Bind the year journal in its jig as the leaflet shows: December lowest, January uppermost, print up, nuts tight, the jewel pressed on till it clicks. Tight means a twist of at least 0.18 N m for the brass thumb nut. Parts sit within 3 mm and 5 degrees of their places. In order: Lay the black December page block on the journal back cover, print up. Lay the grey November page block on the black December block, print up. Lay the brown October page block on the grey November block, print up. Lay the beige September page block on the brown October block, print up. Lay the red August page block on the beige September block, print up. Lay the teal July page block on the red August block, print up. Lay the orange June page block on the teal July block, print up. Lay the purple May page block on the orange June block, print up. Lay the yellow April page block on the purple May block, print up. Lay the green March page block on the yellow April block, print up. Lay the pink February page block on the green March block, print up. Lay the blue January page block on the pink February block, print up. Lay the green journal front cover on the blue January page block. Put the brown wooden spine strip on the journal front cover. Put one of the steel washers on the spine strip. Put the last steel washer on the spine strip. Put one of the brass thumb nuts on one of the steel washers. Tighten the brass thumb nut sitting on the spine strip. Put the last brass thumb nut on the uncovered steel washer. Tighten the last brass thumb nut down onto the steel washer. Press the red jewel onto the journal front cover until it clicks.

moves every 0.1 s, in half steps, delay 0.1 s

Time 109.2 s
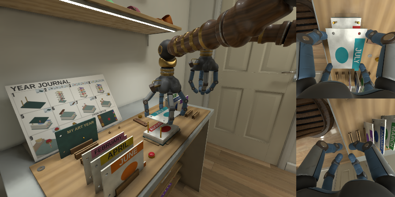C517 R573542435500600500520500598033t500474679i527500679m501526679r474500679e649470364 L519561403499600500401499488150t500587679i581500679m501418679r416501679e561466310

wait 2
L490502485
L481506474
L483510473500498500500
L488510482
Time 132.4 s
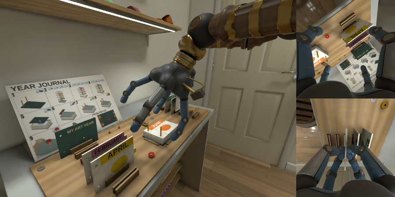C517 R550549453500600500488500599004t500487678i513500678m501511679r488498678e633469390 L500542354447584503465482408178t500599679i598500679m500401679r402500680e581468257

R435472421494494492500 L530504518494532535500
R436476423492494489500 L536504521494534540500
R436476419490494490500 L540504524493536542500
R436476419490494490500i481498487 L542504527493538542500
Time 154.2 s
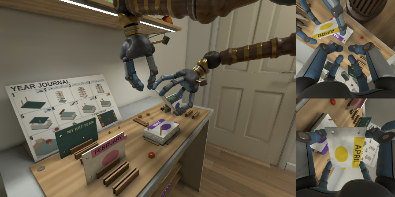C517 R520545406425564483441447562147t500416679i583501679m502582679r418498679e656469363 L495524385519598503561490422031t500526679i525500679m499475679r475500679e553465310

R496518493493534461500e475502500 L475528407502558517500m501499500
R496518493492536459500 L485540404502558512500
R494520494493538458500i490492500m491490500r510508500 L491548403502558512500
R494520494494536460500 L495548405503556510500
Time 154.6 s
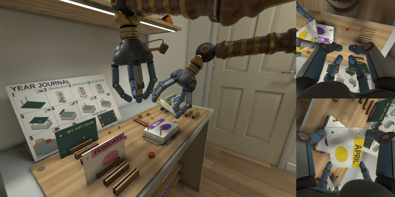C517 R519550405444582496448468579147t500416679i583501679m502582679r417498679e652470363 L489530365508600499523497403033t500526679i527500679m500474679r473500679e558469296

R497522495493536461500 L495546410503554510500
R494522494490536460500 L495538423502544508500
R494522494490536460500 L499528444501532506500
R495520496492534459500 L498516467500520504500
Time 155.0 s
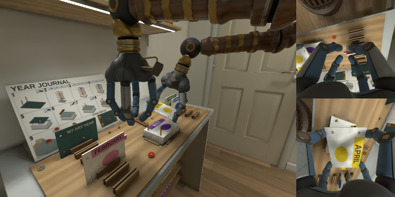C517 R519556403470595502465487593147t500416679i583502679m502583679r417498679e641470373 L487540347502600500486500401033t500526679i527500679m500474679r473500679e567470283

R495520496491532462500
R496514497492526468500 L504500498
R499510498495518478500
R501504497496512488500
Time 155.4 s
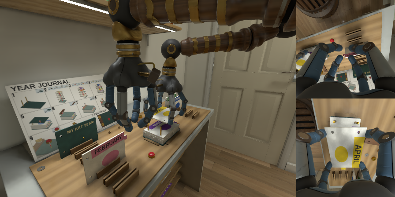C517 R518561403496600501485498599147t500416679i583502679m502583679r417498679e624467387 L487541344500600500480500402033t500526679i527500679m500474679r473500679e569470280

R503500496497506495500
hold
L502498499
hold
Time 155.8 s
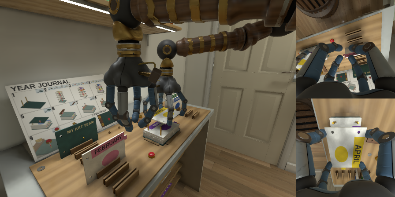C517 R519561402500600500489500599147t500416679i583502679m502583679r417498679e619466389 L487541344500600500480500402033t500526679i527500679m500474679r473500679e569470279

hold
hold
hold
hold
R505496502 L504498500
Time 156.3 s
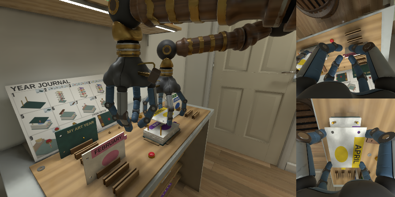C517 R518561403500600500489500599147t500416679i583502679m502583679r417498679e619466389 L487541344500600500480500402033t500526679i527500679m500474679r473500679e569470280

L505498502
hold
R502500499
L502498499
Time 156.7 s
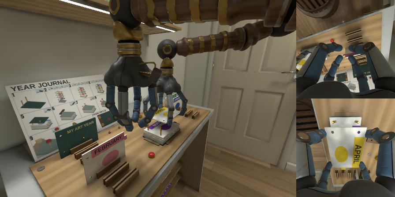C517 R519561403500600500489500599147t500416679i583502679m502583679r417498679e620466389 L487541344500600500480500402033t500526679i527500679m500474679r473500679e569470280

R501500497
R492504486
R483510477
R484512479
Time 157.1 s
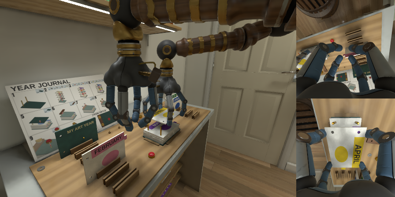C517 R518562402500600500489500599147t500416679i583502679m502583679r417498679e618466389 L487541344500600500480500402033t500526679i527500679m500474679r473500679e569470280

R492512486500498500500
R499510494
R502512499
R503520501
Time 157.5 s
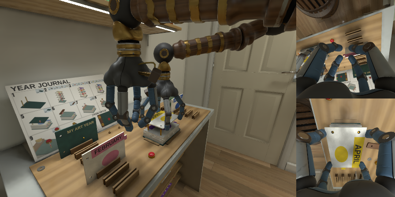C517 R515565398501600500488500599147t500416679i583502679m502583679r417498679e615465390 L487541344500600500480500402033t500526679i527500679m500474679r473500679e569471280

R503530501
R503534501
R504534498
R502520499
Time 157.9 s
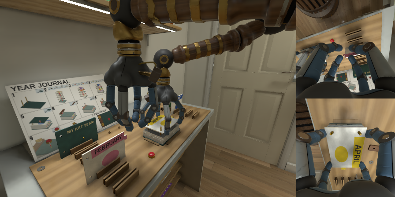C517 R515571399501600500488500599147t500416679i583502679m502583679r417498679e612464391 L487541344500600500480500402033t500526679i527500679m500474679r473500679e569471279

hold
hold
hold
Rt501505500i492496500m496492500r507504500
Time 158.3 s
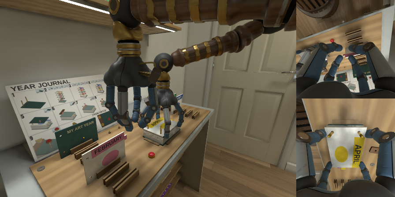C517 R515574399500600500488500599147t500416679i583502679m502583679r417498679e611464391 L487541344500600500480500402033t500526679i527500679m500474679r473500679e569470279

R502496499t500502500i497498500m498497500r503502500
R502490499t500499500i501500500m500501500r499500500
R503482501t500499500i501499500m500501500r499501500
R503466501t500498500i502499500m499502500r498501500
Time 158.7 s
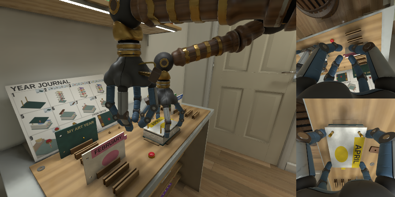C517 R515573398500600500488500599149t500415679i584503679m503584679r416497679e612464391 L487541344500600500480500402033t500526679i527500679m500474679r473500679e569471280

R503454501t500498500i502499500m499503500r497501500
R502468499t500494500i506498500m499507500r494501500
Rt500492500i509498500m498508500r492502500
R503498501t500495500i506499500
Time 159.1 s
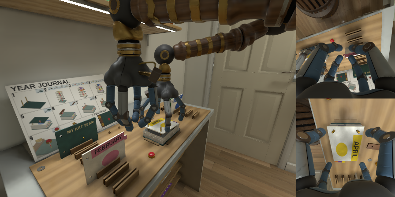C517 R515566398500600500488500599159t500410679i589501679m502589679r412498679e615465390 L487541344500600500480500402033t500526679i527500679m500474679r473500679e569470280

Rt500499500r497501500
R502496499t500509500i499499500m499497500r502501500 Lt500503500i502500500m500497500r498500500
R502482499t500514500i493499500m500491500r508500500 Lt500508500i508500500m500492500r492500500
R504466503i490500500m500488500r511500500 Lt500513500i513500500m500487500r487500500
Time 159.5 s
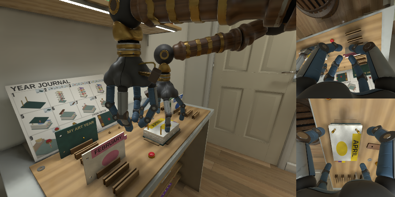C517 R515565398500600500488500599159t500412679i592500679m500591679r409500679e615465390 L487541344500600500480500402036t500528679i528500679m500472679r472500679e569470280

R506452515i490500500m500488500r511500500 Lt500516500i517500500m500483500r483500500
R507444530t500502500i490500500m500488500r511500500 Lt500517500i518500500m500482500r482500500
R510454553t500502500i489500500m500488500r511500500 Lt500517500i518500500m500481500r482500500
R515472574t500505500i489500500m500488500r511500500 Lt500517500i518500500m500482500r482500500
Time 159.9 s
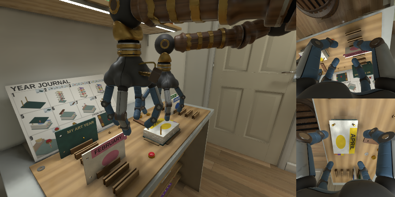C517 R516555403500600500488500599135t500421679i579500679m500576679r423500679e618466390 L487541344500600500480500402076t500548679i547500679m500453679r453500679e569470279

R515484583t500507500i489500500m500488500r512500500 Lt500517500i518500500m500482500r482500500
R514488586t500508500i489500500m500488500r512500500 Lt500517500i518500500m500482500r482500500
R516490585t500509500i488500500m500488500r512500500 Lt500517500i519500500m500482500r481500500
R516490585t500511500i488500500m500488500r512500500 Lt500517500i519500500m500482500r481500500
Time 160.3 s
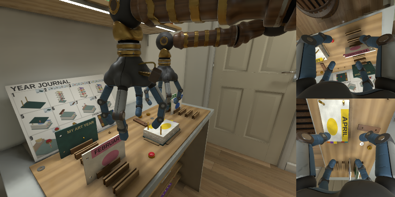C517 R519551421500600500488500599112t500429679i565500679m500561679r437500679e618465393 L487541344500600500480500402121t500571679i569500679m500430679r431500679e569470280

R515490583t500512500i487500500m500488500r513500500 Lt500517500i518500500m500482500r482500500
R515490583t500512500i487500500m500488500r513500500e489488540 Lt500516500i518500500m500482500r482500500
R518492584500502500500t500513500i487500500m500488500r513500500 Lt500514500i514500500m500485500r486500500
R520494584t500513500i487500500m500487500r513500500 Lt500510499i509500499
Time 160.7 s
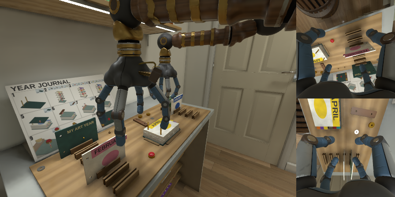C517 R522550440500600500488500599082t500444679i550500680m500546679r453500679e617464400 L487541344500600500480500402166t500593679i593500680m500407679r407500679e569470279

R526498579t500513500i486500500m500487500r513500500
R531500579t500513499i486500499m500487499r513500499 Lt500502500
R538506575t500513499i486500499m500494499r508500499 Lt500499500
R542510570t500513500i493500500m500494500r506500500
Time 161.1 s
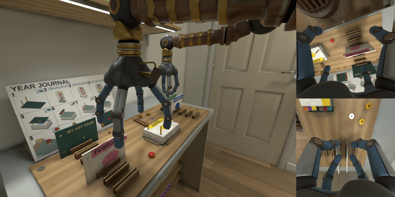C517 R527550458500600499488501599049t500462679i533500679m500531679r468500679e617462406 L487541344500600500480500402179t500600679i599500679m500402679r402500679e569470279

R545512562t500507500i498500500m500499500r502500500
R542512553t500504498i490500496m500489496r511500496
R534510538t500502500i498500500m500498500r503500500
R522504524t500505498i493500497m500494497r506500497
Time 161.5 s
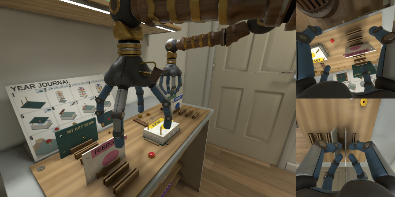C517 R536553471500600499488501599033t500472678i524500677m500524677r476500677e619461410 L487541344500600500480500402177t500599679i599500679m500402679r402500679e569470279

R510502510t500511495i486500493m500487493r513500493
Rt500499500i501500500m500501500r499500500
R501498497t500502500i496500499m500497499r504500499
Rt500495504i510500505m500509505r490500505
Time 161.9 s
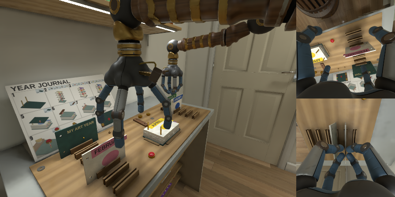C517 R538554474500600500488500599022t500477676i518500675m500519675r481500675e619461411 L487541344500600500480500402177t500599679i599500679m500402679r402500679e569470279

Rt500500501i501500501m500501501r499500501
Rt500497502i507500503m500506503r493500503
Rm500504502
R501498497
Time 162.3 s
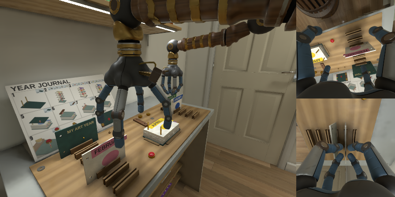C517 R538554473500600500489500599029t500475679i523500678m500524678r476500678e619461411 L487541344500600500480500402177t500599679i599500679m500402679r402500679e569470279

hold
hold
hold
R501514497t500505500i495500500m500495500r504500500
R501530497
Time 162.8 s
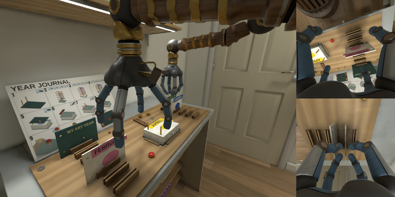C517 R538554473500600500489500599032t500474679i526500679m500526679r474500679e619461411 L487541344500600500480500402177t500599679i599500679m500402679r402500679e569470279

R501532497t500506500i495500500m500495500r505500500
R501526497t500506500i494500500m500495500r505500500
R501516497t500505500i495500500m500495500r505500500
Rt500506500i494500500m500495500r505500500
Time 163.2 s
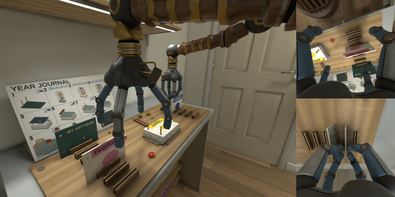C517 R538561473500600500489500599018t500482679i519500679m500520679r480500679e617460412 L487541344500600500480500402177t500599679i599500679m500402679r402500679e569470279

Rt500506500i494500500m500494500r505500500
R504498498t500506500i494500500m500494500r505500500 L504498498499502503500
Rt500500499i499500499m500499499r506500500 L511500503499508512500
R502498499r506500500 L520500512500514521500
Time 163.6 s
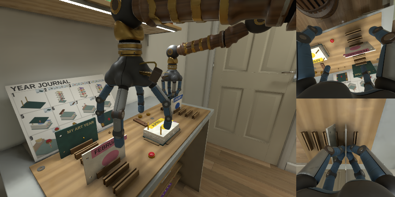C517 R538561473500600500488500599008t500487680i515501681m501515680r485500679e617460412 L487541344498600499479499402177t500599679i599500679m500402679r402500679e569470279

R502482499t500504498i495499498m499496498r502500499 L528500514499520528500
R500460496t500510496i487499494m499488495r508501494 L532500517499524532500
R487452480t500515493i480499489m499480490r515501489 L534500516500524534500e526494443
R471454459t500517491i476499486m499477487r521501487 L534502516500524534500
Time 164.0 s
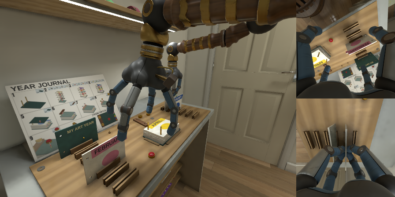C517 R537556472500600500489500599006t500488679i513501680m501514679r487500679e618460411 L492541348477597500465492407177t500599679i599500679m500402679r402500679e576470270

R455464440t500515491i477498486r520501487 L531504515501524536500
R443476428m499479487 L529502516501524536500
R440480421i478497486r519501488e477496494 L529502516500524534500
R441478420e476494497 L532504517500524534500
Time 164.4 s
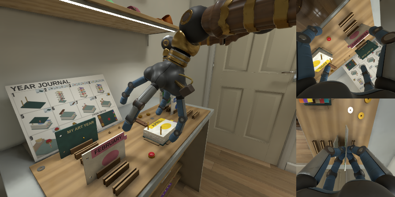C517 R527549459500600500489500599004t500489679i513502679m501513679r488500678e617461408 L498541352453588506452481415177t500599679i599500679m500401679r402500679e581468258

R449478418498498496500 L534504516501526536500
R457476416494496494500 L535504520500528538500
R468474411493494490500 L539504522499530541500
R476474408492492489500 L544504527499532546500
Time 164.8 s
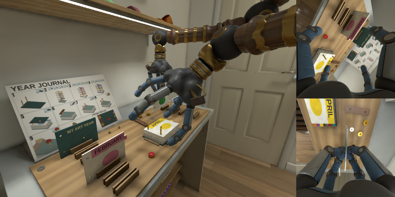C517 R516544441504600498487502599003t500489679i513502679m501513679r488500678e611460406 L504542357433573517443465426178t500599679i599500679m500401679r402500679e582466250

R478472408489492488500 L547506534500534547500
R478472408488494486500 L553506540500534547500
R480472408488494486500 L558506553499532546500
R480472408489492488500i478496486 L561504567500528538500
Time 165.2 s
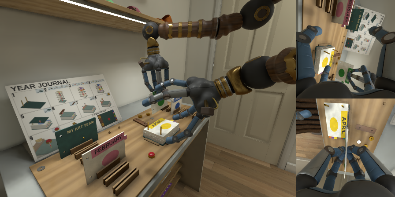C517 R511539420514599492482510598003t500489679i513502679m501513679r488500678e604458404 L514542366419547536442444441178t500599679i599500679m500401679r402500679e581465247

R481474413489492488500 L556502579500522530500
R484476423491494487500 L544498583500514521500
R489482440493496490500 L511494576501508511500
R493486461494496494500 L480490560500504504500
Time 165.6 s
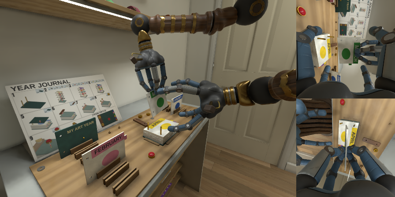C517 R507533402523596487478518596004t500489679i513502679m501512679r488500678e595454401 L525542384417530547447433449178t500599679i599500679m500401679r402500679e577468259

R498492479 L465488541
R501496493497500499500 L469490528
Ri478495486r519502488 L484494513
L496496502
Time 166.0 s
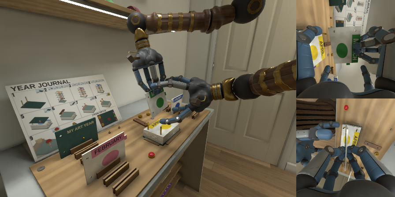C517 R506532398526596485477521595004t500489679i513502679m501512679r488500678e592453400 L518540392417529548447432449178t500599679i599500679m500401679r402500679e576470267

hold
hold
hold
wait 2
R503498501
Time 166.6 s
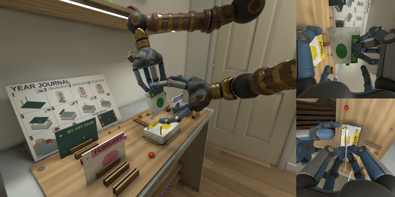C517 R506532398526595485478521595004t500489679i513502679m501512679r488500678e592453400 L518540392417529548447432449178t500599679i599500679m500401679r402500679e576470267

hold
Ri478494486m498479487
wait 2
L488506507501502497500t500495500i494500500m500504499r504500499
L474512516502504495500
L472514520503506494500t500496500i494500500m500505500r504500500
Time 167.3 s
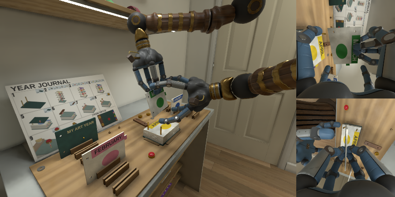C517 R506532398526596485478521595004t500489679i513501679m501512679r488500678e592453400 L516540393418530548446433450175t500597679i598500679m500403679r403500679e576470267

L476512515503504494500t500498500i494500500m500506500r505500500
L489506508t500498500i494500500m500506500r506500500
L498500501t500498500i494500500m500506500
Lt500497500i494500500m500506500r505500500
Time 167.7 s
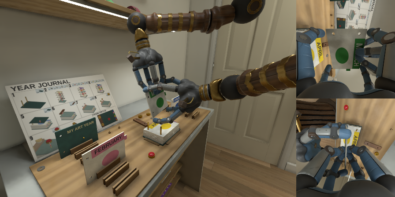C517 R506532398526596485478521595004t500489679i513501679m501512679r488500678e592453400 L511543397420532551442436450163t500593679i589500679m500410678r410500679e575470270

Rt501514492i477493486r519503488 Lt500496500i494500500m500506500r506500500
Lt500496500i494500500m500506500r501500500
Lt500501500i494500500m500501500
Lt500498501m499505501r506500501
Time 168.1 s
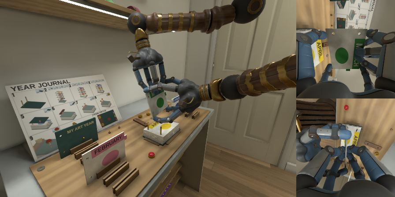C517 R506532398526596485478521595004t500489679i513501680m501512679r488500678e592453400 L511543396420532551442436450154t500589679i583499678m500416678r412500678e575470270

Lt500494501i492501501m499509501r513499501
Lt500490501i488501501m499514501r518499501
Li487501500
Li488503500r514498500
Lt500492500m496512500r511496500
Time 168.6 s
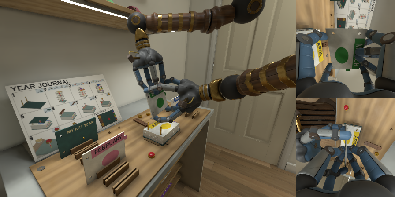C517 R506532398526596485478521595004t500489679i513501680m501512679r488499678e592453400 L511543396420532551442436450149t500587679i579498679m502419679r417503679e575470270

Li490505500r510494500
Li490506500
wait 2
Rt501508496i488496493m499489494r510502494
R500492500t500501500i499500500m500499500r501500500 Li491507500m495512500r510494501
R496474502503500505500t500499500i501500500m500501500r499500500
R492452506506500511500t500499499i501500499m500501499r499500499 Li490508500r511493500
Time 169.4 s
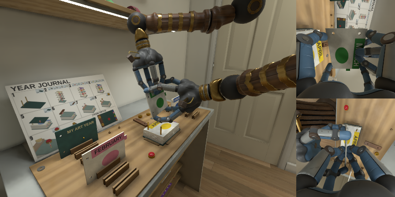C517 R506532398526595485478521595005t500488680i514501680m501513680r487499679e592453400 L511543396420532551442436450149t500588679i579498679m502419679r417502679e575470270

R488430511510500515500t500498499i501499499m499501499r498500499e518508508
R491424516511502517500t500496500i503499500m499503500r496500500 L503498501499502498500
R517442541510506515500t500491500i508499500m499509500r490500501 L504500503493502490500t500492501i489508500m493511500r511492500
R548468565508510511500t500488500i512499500m499512500r487501501 L505502504485502481500
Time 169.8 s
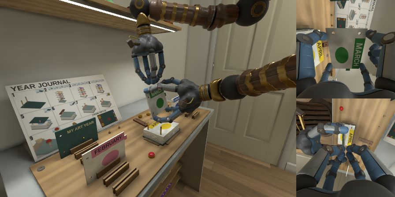C517 R503519401515599491476512596010t500485679i516501680m501515679r485499678e597455400 L511543396421532551442436450149t500588679i580499679m502419679r417502679e575470269

R562486573507512510500i509500499r491501500 L509502509479502473500
R564494573506514508500 L510502510475504466500
R562498569506514508500i502500500m500502500 L508504511474504464500
R563502566506512506500 L507506510471504463500
